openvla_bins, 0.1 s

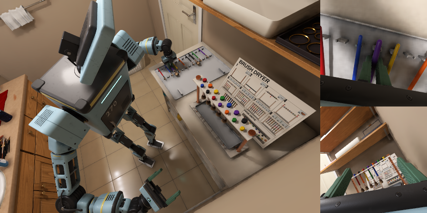R 34 311 621, 67 -70 -26, 66 71 -25, 99. L 89 -331 1266, 20 54 82, 88 -46 8, 11. Base. Camera 906, -20 -53 -82

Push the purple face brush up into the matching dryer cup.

128 128 128 128 128 128 231 126 123 120 128 128 128 1 128 128 128
